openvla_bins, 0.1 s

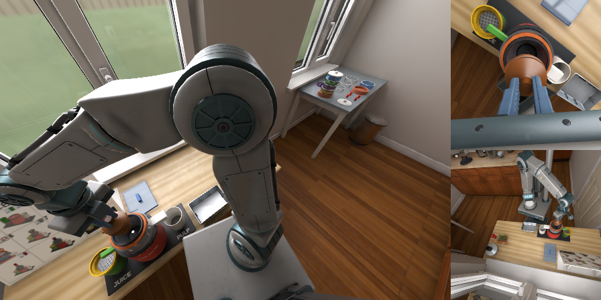R -329 196 424, -1 66 75, 21 -73 64, 17. Base. Camera 775, 0 -66 -75

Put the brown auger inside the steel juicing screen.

128 131 132 128 128 128 0 128 128 128
